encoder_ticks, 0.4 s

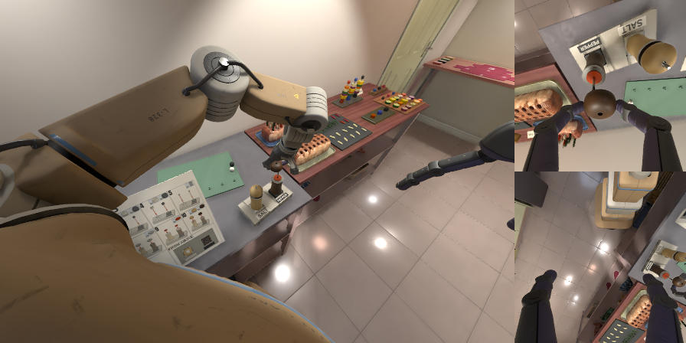R joints 135 15 -108 92 -85 43 72, 375 -167 438, 0 0 -100, 0 100 0, 126, tips 0 -74 146, 0 74 147. L joints 99 -1 -122 63 -75 2 115, 514 204 205, 23 30 -93, -78 62 1, 42, tips 0 29 146, 0 -29 146. Torso joints 671. Base. Head 30 48. Camera 85 38 678, 58 33 -75, 50 -87 0
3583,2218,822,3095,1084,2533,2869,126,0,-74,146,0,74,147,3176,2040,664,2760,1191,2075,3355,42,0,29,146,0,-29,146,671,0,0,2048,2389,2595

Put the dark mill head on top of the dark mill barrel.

3583,2218,822,3095,1084,2533,2869,126,0,-74,146,0,74,147,3168,2008,663,2720,1193,2081,3346,28,0,18,143,0,-12,142,671,0,0,2048,2389,2595
